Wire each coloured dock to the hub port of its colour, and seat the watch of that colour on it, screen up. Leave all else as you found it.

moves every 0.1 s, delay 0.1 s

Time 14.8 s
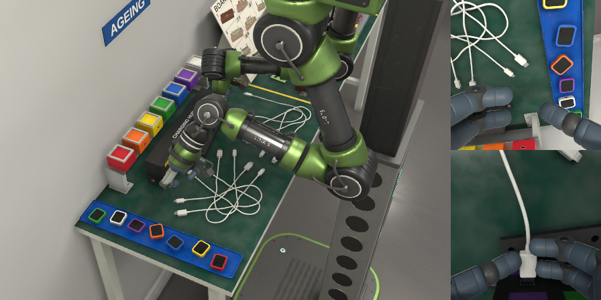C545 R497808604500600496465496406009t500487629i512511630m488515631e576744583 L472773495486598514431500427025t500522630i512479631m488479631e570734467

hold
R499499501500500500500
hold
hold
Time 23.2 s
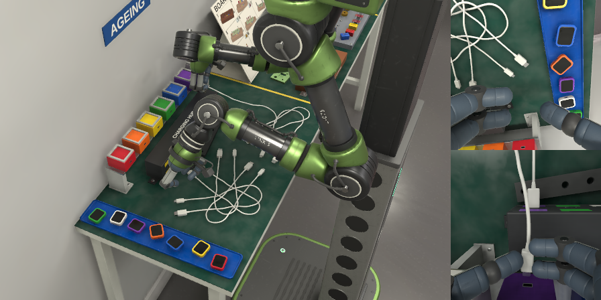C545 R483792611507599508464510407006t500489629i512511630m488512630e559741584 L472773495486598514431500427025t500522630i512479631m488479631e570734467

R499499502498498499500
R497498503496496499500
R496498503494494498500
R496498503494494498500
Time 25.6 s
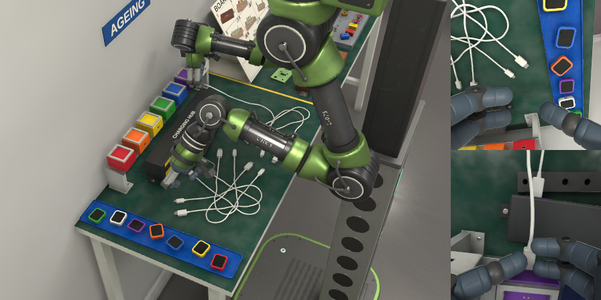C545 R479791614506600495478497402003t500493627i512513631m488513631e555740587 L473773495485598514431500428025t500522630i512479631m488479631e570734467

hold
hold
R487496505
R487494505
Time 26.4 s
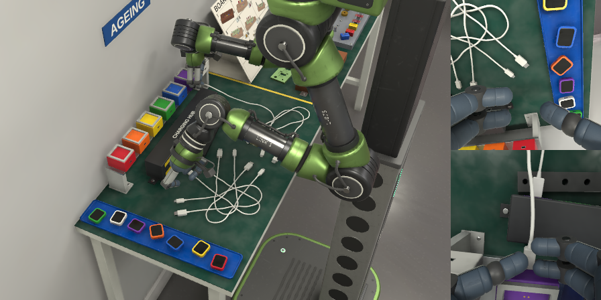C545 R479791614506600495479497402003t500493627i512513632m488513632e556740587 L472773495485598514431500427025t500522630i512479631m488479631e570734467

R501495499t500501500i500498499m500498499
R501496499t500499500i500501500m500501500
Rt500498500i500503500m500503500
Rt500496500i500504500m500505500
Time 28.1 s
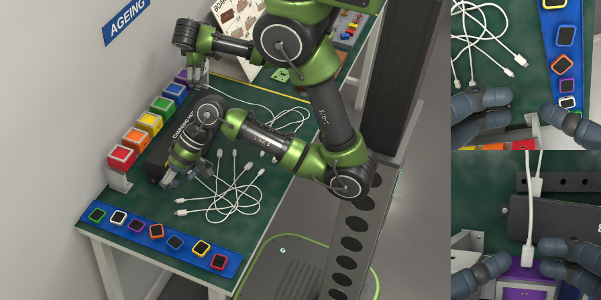C545 R479790613504600496476497403024t500478630i512519631m488519631e558741586 L472773495486598514431500427025t500522630i512479631m488479631e570734467

R505508496501514506500t500502500
R504506497501510504500
Rt500502499
hold
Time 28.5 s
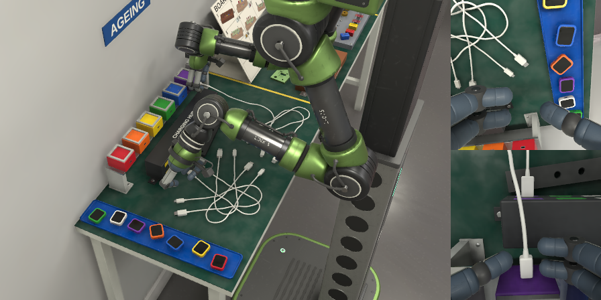C545 R480793612498600497464496407022t500480630i512519631m488519631e560741586 L472773495486598514431500427025t500522630i512479631m488479631e570734467

Rt500505499i500496500m500496500
Rt500505500i500495500m500495500
R501499500t500505500i500495500m500495500
Rt500505500i500495500m500495500
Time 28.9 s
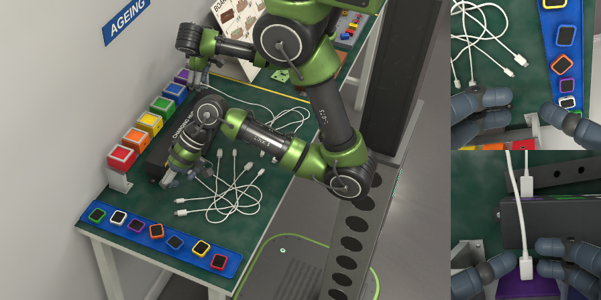C545 R480793613498600497464496407013t500485630i512515631m488515631e560741586 L471773495486598514431500427025t500522630i512479631m488479631e570734467

Rt500505500i500495500m500495500
Rt500505500i500495500m500495500
Rt500500499i500495500m500499500
Rt500499499i500495500m500500499
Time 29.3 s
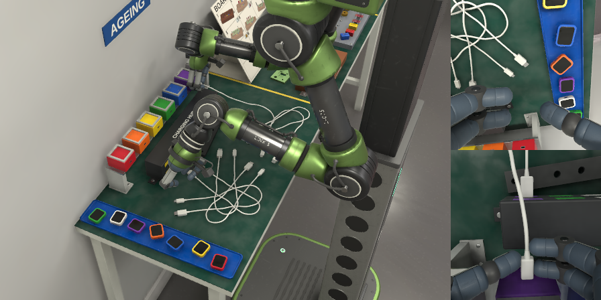C545 R480793612498600497464496407007t500488630i512511631m488512632e560741586 L472773495486598514431500427025t500522630i512479631m488479631e570734467

Rt500505497i500497498m500496498
Rt500514492i500492495m500490495
Rt500520486i500488491m500484491
Rt500521484i500486490m500483490
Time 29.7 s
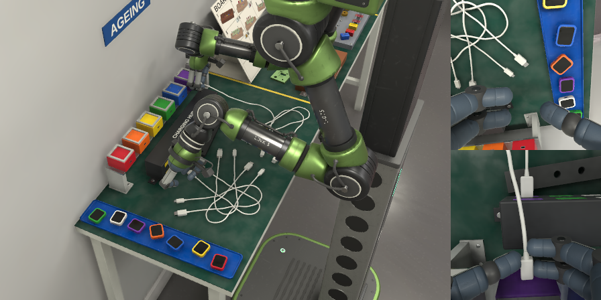C545 R480793613499600497464496407003t500490628i512509630m488511631e560741586 L472773495486598514431500427025t500522630i512479631m488479631e570734467

Rt500519485
R499499500500501500500
R497499500500502500500
R495499501
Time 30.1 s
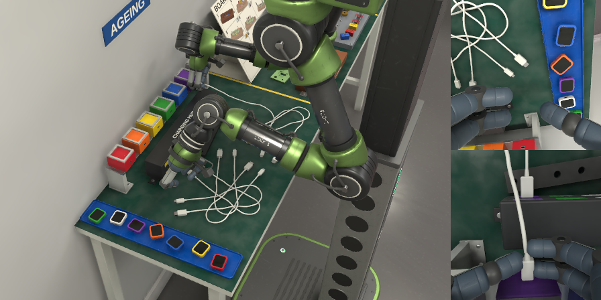C545 R480793613499600497462496407003t500490628i512509629m488511630e559741586 L472773495486598514431500427025t500522630i512479631m488479631e570734467

R493498502500501500500
R490498504
R488498505
R486498506
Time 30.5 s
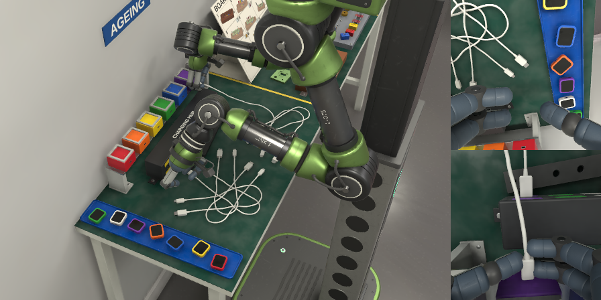C545 R480793613500600496462496408003t500490628i512509630m488511630e558741586 L472773495485598514431500428025t500522630i512479631m488479631e570734467

R484497506
hold
R485497506
hold
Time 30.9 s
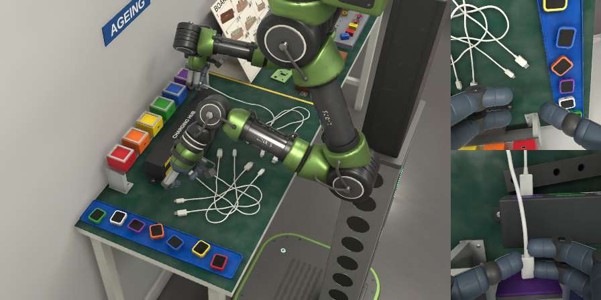C545 R479793613499600496462497408003t500490628i512509630m488511630e557740586 L473773495485598514431500428025t500522630i512479631m488479631e570734467

hold
R494497502
R500497499t500518486i500486491m500484490
R502497498t500512491i500491494m500489493
Rt500500498i500502499m500499498
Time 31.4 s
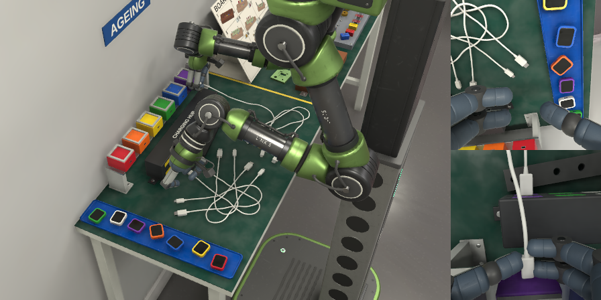C545 R479793613498600497462496408003t500490628i512509630m488511631e559741586 L472773495485598514431500427025t500522630i512479631m488479631e570734467

Rt500491502i500509501m500507500
Rt500490502i500510501m500508500
Rt500490502i500509501m500508500
Rt500495500i500504500m500506500
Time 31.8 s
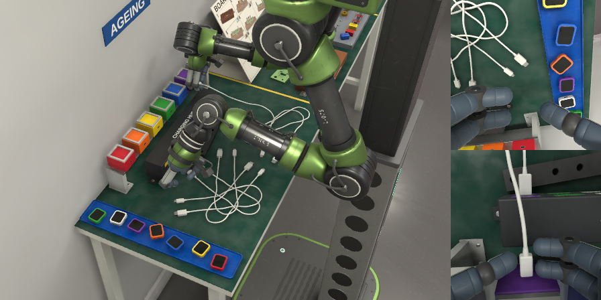C545 R479792612499600497462496408020t500481630i512518630m488518630e559741586 L471773495486598514431500427025t500522630i512479631m488479631e570734467

Rt500499500i500501500m500502500
hold
Rm500499500
hold
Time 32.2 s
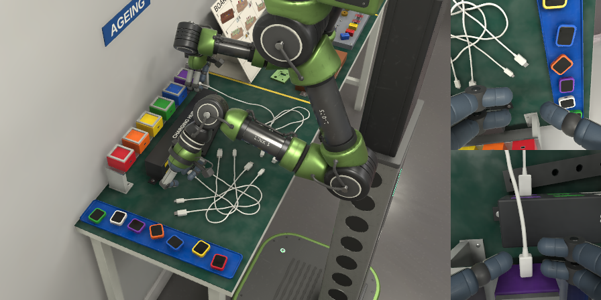C545 R479792613499600497462496408023t500479629i512519630m488520630e559741586 L471773495486598514431500427025t500522630i512479631m488479631e570734467

Rm500499500
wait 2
R507486497
R515473493500498500500t500503499i500498500m500499500
R531469482501491500500t500501500i500499500
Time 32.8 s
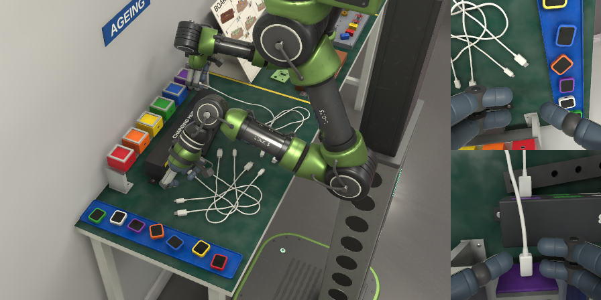C545 R482787611499600497463496407021t500481629i512518630m488519630e560741586 L471774495486598514431500427025t500522630i512479631m488479631e570734467

R547477471502482499500
R558494460503472499500
R562510453504465499500
R562522449505461500500
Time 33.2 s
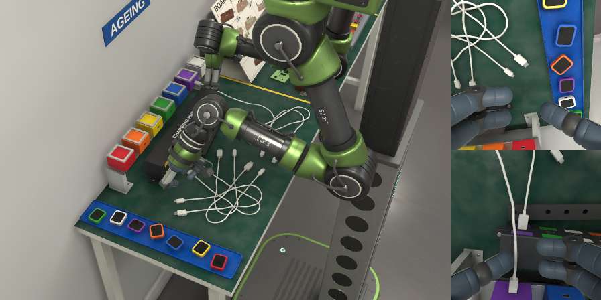C545 R497785600500600500488500401020t500481629i512518630m488519630e580744583 L472773495486598514431500427025t500522630i512479631m488479631e570734467

R558530451505460500500
R547539460504463501500
R534548472503468501500
R520552484501477501500
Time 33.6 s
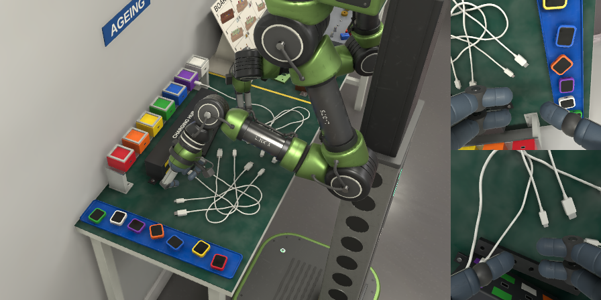C545 R515799585498600506534506406020t500481629i512518630m488518630e603741589 L472773495486598514431500427025t500522630i512479631m488479631e570734467

R509548492501485500500
R503532497500492500500
R501516499
hold
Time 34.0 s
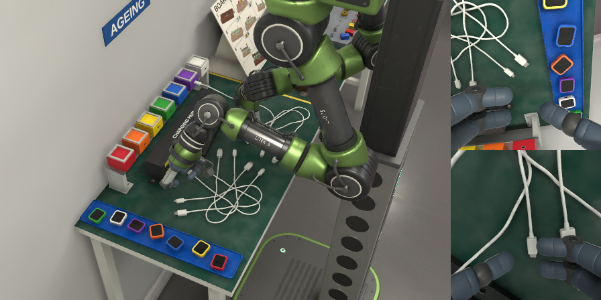C545 R516809584497600506543507410020t500481629i512518630m488518630e606740591 L472773495486598514431500427025t500522630i512479631m488479631e570734467

hold
hold
R500504500500496501500
R499508499500492501500
R499511498500489500500
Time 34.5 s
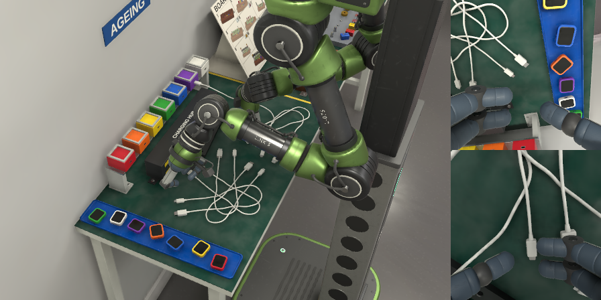C545 R516810584497600506545507411020t500481629i512518630m488518630e607740591 L472773495486598514431500427025t500522630i512479631m488479631e570734467

R498512498500489500500
R499513499500492500500
R500513500
R500510500
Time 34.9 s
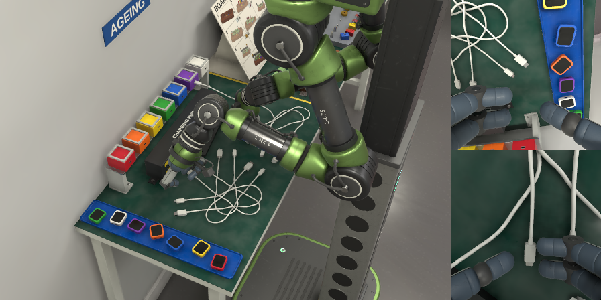C545 R515814584496600506555507417020t500481629i512518630m488518630e607739591 L472773495486598514431500427025t500522630i512479631m488479631e570734467

hold
R499503502
R497503505m500500501
R495503508
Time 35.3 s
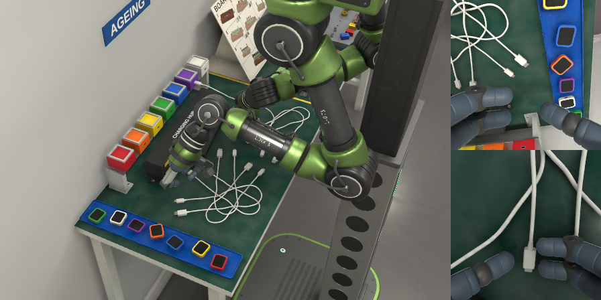C545 R515816584496600505556506417021t500481629i512518630m488519630e607739591 L472773495485598514431500427025t500522630i512479631m488479631e570734467

R495503508
R498504504
R501504500m500500501
R502504498
